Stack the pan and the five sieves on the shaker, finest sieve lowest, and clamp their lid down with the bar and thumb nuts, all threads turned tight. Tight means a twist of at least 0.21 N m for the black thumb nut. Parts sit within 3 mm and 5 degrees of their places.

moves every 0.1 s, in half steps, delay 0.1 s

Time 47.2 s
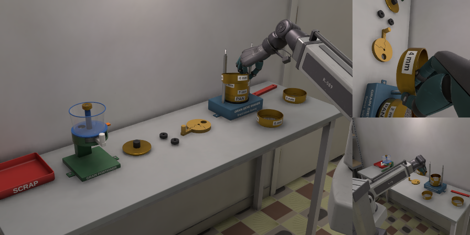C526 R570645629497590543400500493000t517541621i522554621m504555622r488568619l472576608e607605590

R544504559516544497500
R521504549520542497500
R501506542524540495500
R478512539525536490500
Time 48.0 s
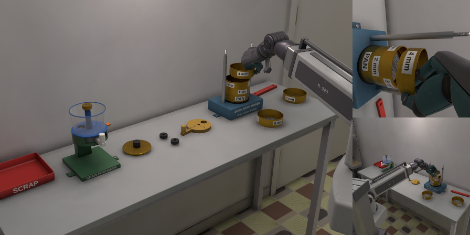C526 R576649650532575557412501548000t517541621i522554621m504555622r488568619l472576608e596613589

R489504509
hold
hold
hold
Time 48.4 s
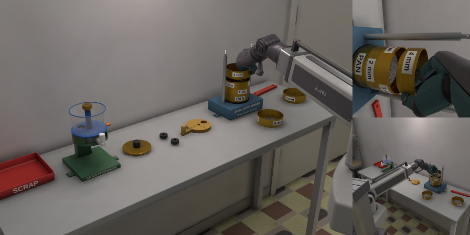C526 R574651653535573558413501550000t517541621i522554621m504555622r488568619l472576608e592615591

hold
R498512502
R498524502498500500500
R498522502
R498514502498500502500
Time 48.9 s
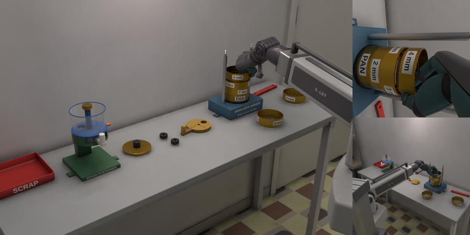C526 R574654653535574558413502550000t517541621i522554621m504555622r488568619l472576608e592617591

R498508500
R498504500500500500500
hold
hold
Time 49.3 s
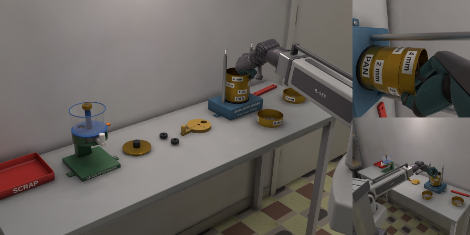C526 R573656653534574557413502550000t517541621i522554621m504555622r488568619l472576608e592618591

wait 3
R498500500
hold
hold
Rt502514494i499494498m500495498
Rt501505498i500498499m500498499
Rt500499500i500501500m500501500
Rr500501500l500501500
Ri500501500m500501500r500502500l500502500
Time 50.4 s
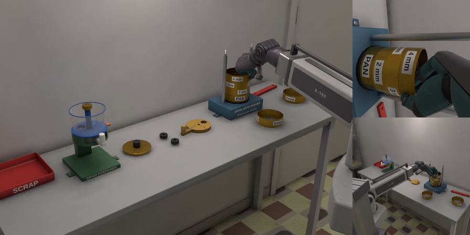C526 R573656653534574557413502550002t517539622i522555621m504557622r488568619l472576608e592618591

Rt500499500r500502500
Rt500497500i500503501m500503500r500504500l500504499
Rt499492500i500508502m500507500r500506500l500506499
Rt499491500i500513502m500508500r500506500l500506499
Rt499494500i499508501m500505500l500503499
Ri499502500m500501500r500501500
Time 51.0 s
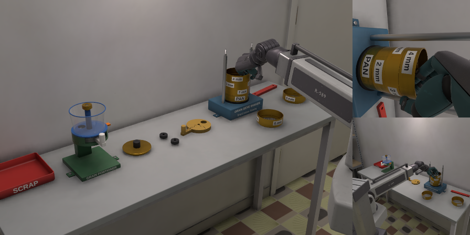C526 R573656653534574557413502550016t516533622i522563623m504564622r488575620l472582606e592618591

Rr500498500l500499500
Rt499500500r500497500l501497501
Rr500497500l501496501
Rr500497500l500497501
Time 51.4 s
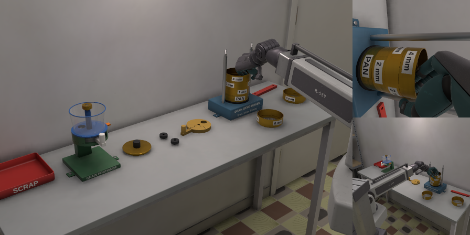C526 R573656653534574557413502550020t516530622i521565623m504565622r488575620l472582606e592618591

Rr500497500l500498500
Rr500497500l500498500
R498496500r500497500l500498500
R498472500l500498501
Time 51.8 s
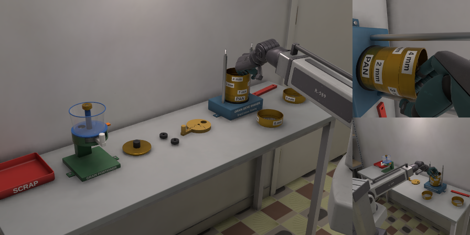C526 R573656653534574557413502550020t515530622i521565623m504565622r488570620l473578607e592618591

R502448500500498500500r500497500l500497501
R520452493498486500500
R537472488494474502500r500497500l500497500
R543492483494468502500l500497500
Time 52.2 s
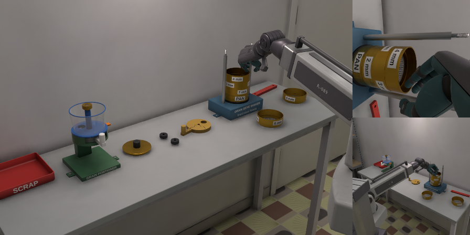C526 R576647652530575559410502543020t515530622i521565623m504565622r488567620l473575608e595612591

R543506483494466500500l500497500
R541518483494466500500
R539526486494466502500l500497500
R537532486494466500500l500497500
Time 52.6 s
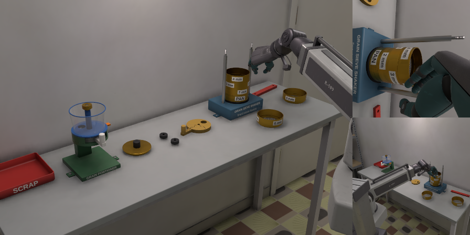C526 R585649648513578562402501519020t515530622i521565623m504565622r488566619l473571608e611611591

R535534486496464500500l500497500
R533538484496464500500l500498500
R533542482496466498500
R531544482498466498500l500499500
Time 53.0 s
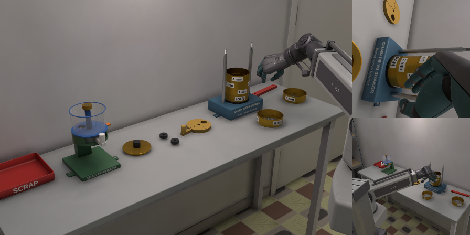C526 R592656644495579561400501491020t515530622i521565623m504565622r488566619l473568608e624616594

R531544482498464500500
R531544480498464500500
R533546478500464500500
R533552478500464500500
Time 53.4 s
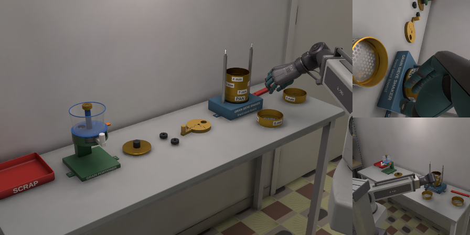C526 R599665639479579558406500465020t515530622i521565623m504565622r488566619l472567608e634624598

R529558478498466498500
R521558485498476498500
R513550491500486500500
R506528496
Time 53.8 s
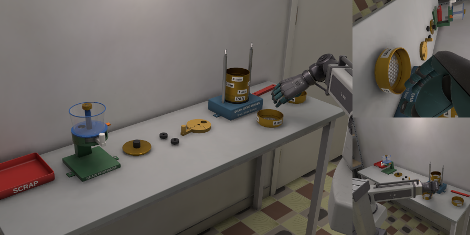C526 R604677635466578552416500446019t515530622i521565623m504565622r488566619l472567608e641634602

R500508498498498498500
hold
hold
R496520500t500501500i500499500m500499500r500498500l500498500
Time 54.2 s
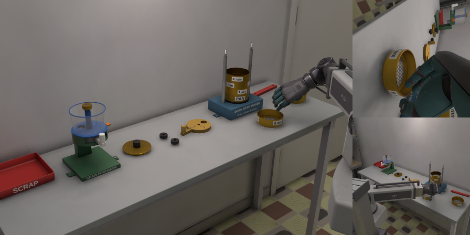C526 R604680634465579551417500444019t515530622i521565623m504565622r488566619l472567608e642637602

R492540498t500502500m501500500
R494542498t501509497i500495499m500498499r500498500l500498500
R498534500t500501501i500498500m500498501
R498520500t501506498i500496499m500499500
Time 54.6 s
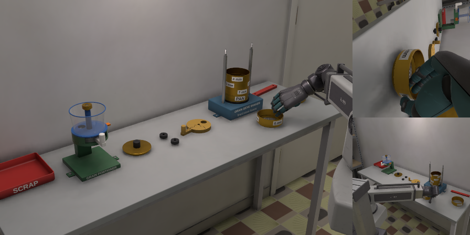C526 R604687634466579551417500444013t516535620i521562622m504563622r488563619l472565608e641642602

R498506500t499497502i500502501m500501501
Ri500501500m500500501
Rt499496501m500499500
Rt501506500i500496499m500495500r500505500l501505500
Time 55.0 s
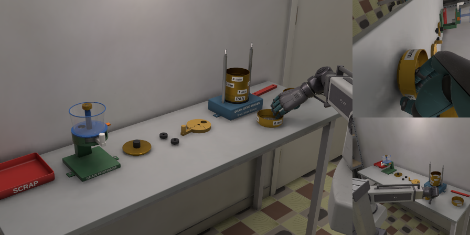C526 R604689634466579551417500444015t515533622i521563623m504563623r488563619l472565608e641644602

Rt503516496i500490498m500492498l501506500
Ri500490497m500493498
Ri500490497m500492497l500504500
Rt502514494i499491497m501492496
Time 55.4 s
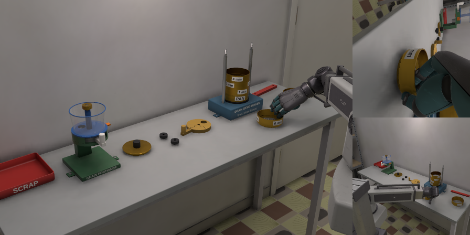C526 R604689634466579551417500444000t517542621i521556621m504557622r488568619l473571608e641644602

Rt503519490i499490496m501491495l500503500
Rt502521489m501491495l500503500
Rt502522488m500491495l499503500
hold
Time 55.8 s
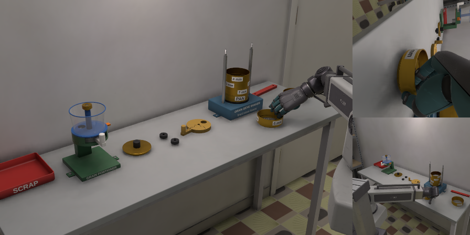C526 R604689634466579551417500444000t517543620i521555621m505555621r488568619l473575608e641644602

Rt501522488
hold
hold
R498484500
R498470500
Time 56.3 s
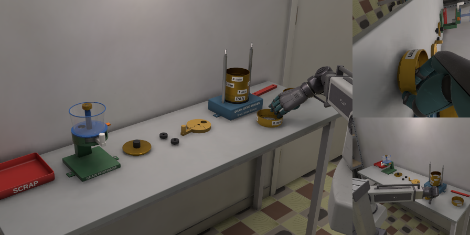C526 R604689634466579551417500444000t517543620i521555621m504555621r488568619l472576607e641644602

R498464500
R498468500
R498480500
hold
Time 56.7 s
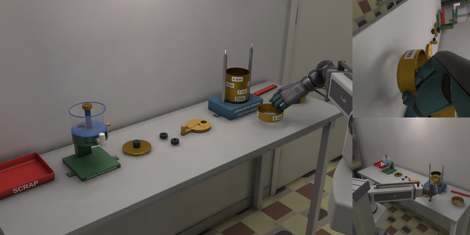C526 R604682634466579551417500444000t517543620i521555621m504556621r488568619l472576607e641638602

hold
hold
R496468502500508500500
R494434504498516498500
